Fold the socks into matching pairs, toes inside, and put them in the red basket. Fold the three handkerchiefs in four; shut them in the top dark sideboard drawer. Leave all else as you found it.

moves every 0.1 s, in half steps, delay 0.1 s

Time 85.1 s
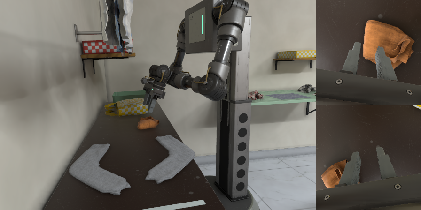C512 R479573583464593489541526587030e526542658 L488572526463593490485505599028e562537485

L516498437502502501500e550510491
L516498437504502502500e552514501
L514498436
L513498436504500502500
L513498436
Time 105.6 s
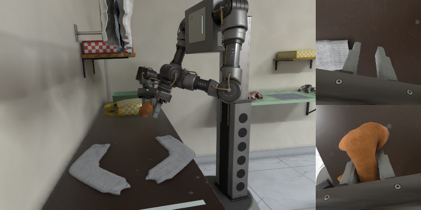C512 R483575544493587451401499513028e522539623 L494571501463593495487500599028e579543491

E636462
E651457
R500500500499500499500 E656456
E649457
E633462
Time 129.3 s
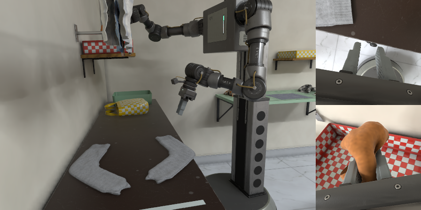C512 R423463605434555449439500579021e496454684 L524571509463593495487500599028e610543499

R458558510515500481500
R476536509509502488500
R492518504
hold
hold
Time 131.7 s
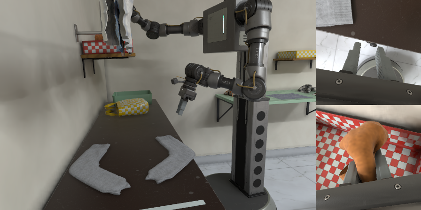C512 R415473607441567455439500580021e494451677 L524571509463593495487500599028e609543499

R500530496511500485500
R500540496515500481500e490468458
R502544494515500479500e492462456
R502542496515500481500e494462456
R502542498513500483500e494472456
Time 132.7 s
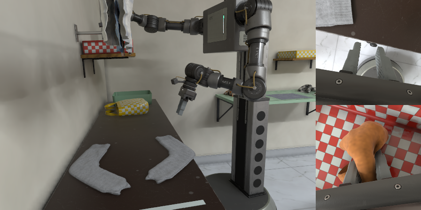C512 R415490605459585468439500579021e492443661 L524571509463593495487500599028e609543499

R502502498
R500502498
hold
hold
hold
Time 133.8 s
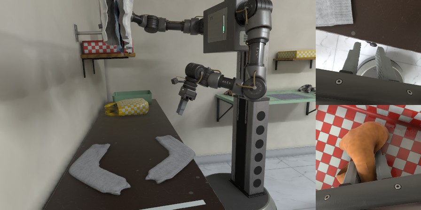C512 R416492605459586469439500579021e491444660 L524571509463593495487500599028e610543500

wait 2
R500514502
R500508502
R500502502
R500496502
R502496500
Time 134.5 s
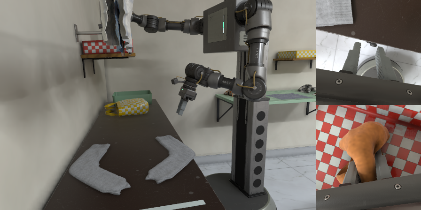C512 R416492605460586469439500579021e491443660 L524571509463593495487500599028e609543499

hold
hold
R500500500
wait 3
R500500498
R500500498500500500539
hold
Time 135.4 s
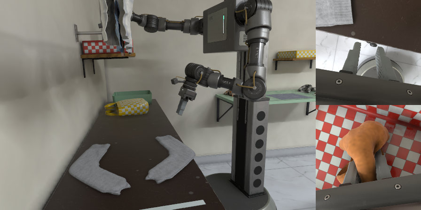C512 R416491605460586469439500579021e491443659 L524571509463593495487500599028e609543499

hold
hold
hold
hold
hold
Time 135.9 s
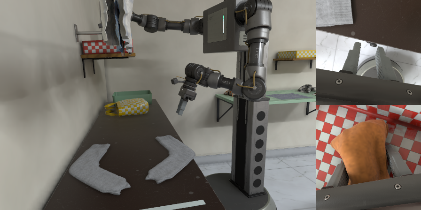C512 R416491605460587469439500579060e491443659 L524571509463593495487500599028e609543499

hold
hold
hold
R500500502
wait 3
R500500500500500500540
R500500500500500500540
R500500500500500500540
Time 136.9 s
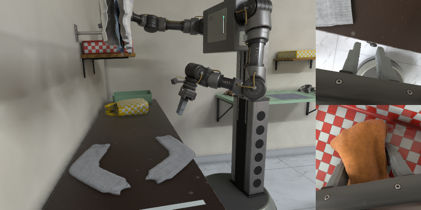C512 R416491605460587469439500579062e491443660 L524571509463593495487500599028e609543499

R502500500500500500540
R502500500500500500528
hold
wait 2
R500498500
R500498498
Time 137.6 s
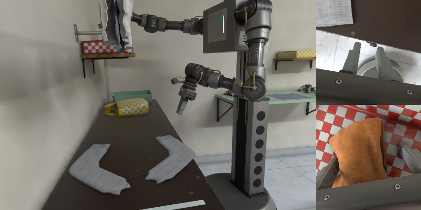C512 R416491605460587469439500579105e491443660 L524571509463593495487500599028e609543499

hold
hold
hold
R500490502
R502476504498500502500
R504460504496500504500
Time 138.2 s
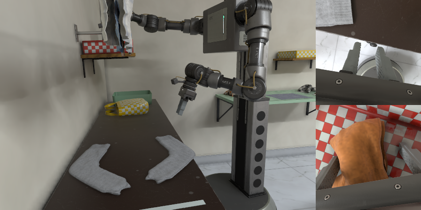C512 R416490605460586469439500579105e492442660 L524571509463593495487500599028e609543499

R506450506496500506500e507472526
R508444508492502510500e508474542
R510444510491502512500
R513448511487502517500
R513446511487502519500
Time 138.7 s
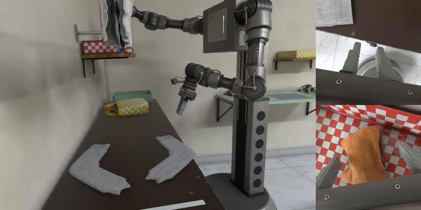C512 R418478606453581465440500580105e494438670 L524571509463593495487500599028e610543500

R519448515485502519500
R521450517487502519500
R521460517489502515500
R516472509490502510500
R508484504
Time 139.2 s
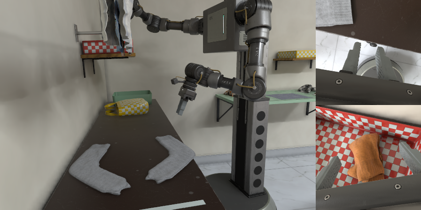C512 R422466610441569458442500581105e497441684 L524571510463593495487500599028e610543500

R502494502
hold
hold
hold
hold
hold
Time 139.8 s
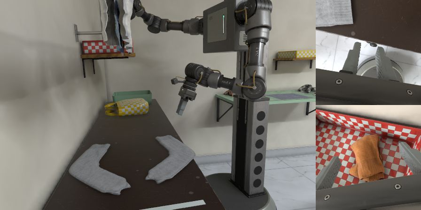C512 R423465611440567457442500581105e498441685 L524571509463593495487500599028e610543500

R500502498
hold
R502500498
R502498498500500502500
hold
R500500500
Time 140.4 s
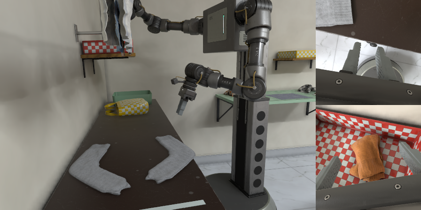C512 R423465610440567457442500581105e498441685 L524571509463593495487500599028e610543500

hold
hold
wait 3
R520494495498500502493 L502500500498500500508
R539490486496498504500 L506500500
R567484477492498510500 L508498500496502498500
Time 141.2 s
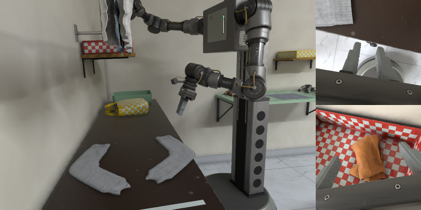C512 R424465610439567457442500581105e498441686 L524571509463593494487501599028e610543499

R585484468491496512500 L512498499496502496500
R594486465489496513493 L512498499496502496500
R594490461489496513500e513492525 L512500499496502498500
R592498462491496512493e513482523 L510500500494504498500
R594504459491494512500 L510500500494508498500
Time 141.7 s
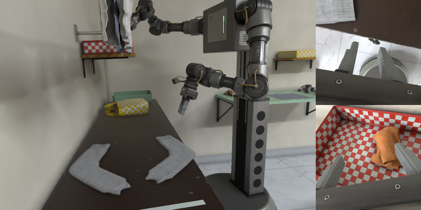C512 R446461602433555450440500580085e501442693 L527571509465593491489505599036e610540492

R598514459490494510493 L510498500496512496500
R602524455492492508500e495482484 L510498502496514496500
R594534457492492508493e493472474 L510498502496514498500
R586542458492494508500e490466468 L510500500496514498500
R570548465494494506493e486482463 L510500500496512498500
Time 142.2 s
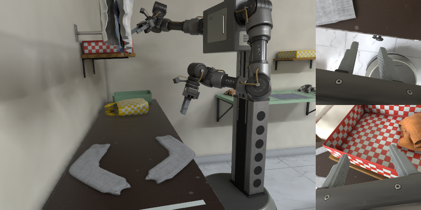C512 R469467591432545443436500577070e500437689 L529571510466594491499510600036e612540490

R555554473496494504500e486490463 L508500500496512496500
R539568480500496500493e484514465 L508500500496512496500
R527584485504496496500e480538467 L506500502496514498500
R521598485506496494493 L508498502496512498500
R519606487506498494500 L508498502496512498500
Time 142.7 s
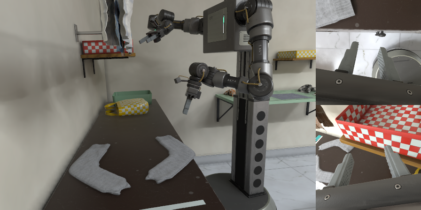C512 R481483585433544440433500574050e496443680 L531571510467594491510513599036e613540489

R519610489506498494493 L508498500496512498500
R520612493506496494500 L508500500496512498500
R520608501510496490494 L508500500496512498500
R522606509513496487500 L510500502496512498500
R525604515515494483500 L510498502496512498500
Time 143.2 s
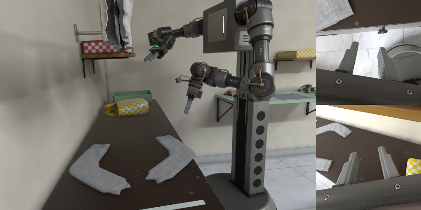C512 R486510584438552441431500573036e498472683 L533570510468594491521516597036e615540488

R527610523519494481500 L508500500496512496500
R528608531521494479500 L508500500496512496500
R526604535521494479500e519530515 L508500500496512498500
R526600539521494479500e515520511 L510498500496512498500
R528588539521494481500e510516506 L508498500496512498500
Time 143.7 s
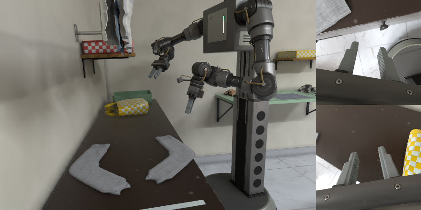C512 R492537590451571449428500569036e504484688 L535570510469594491531519593036e616539487

R530580537525494485500e498510490 L508498500498512498500
R528570537528492491500 L508500500498512498500
R528564535530490495500 L508500502498510498500
R528560537532488496500 L508500500496510498500
R530556539534488496500 L506500502496510498500
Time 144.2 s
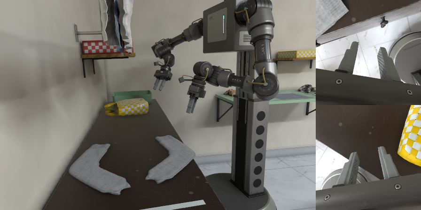C512 R499556600462585464423492563036e503487683 L537570510469595492540521589036e618539486

R530550541534488496500 L506500500496512498500
R532546541532490496500e477490439 L506500500498512498500
R530538539532490496500e473480433 L508498500498510498500
R526528533526490497500e477476437 L508498500498508498500
R519518525520492499500e484482449 L506500500498506498500
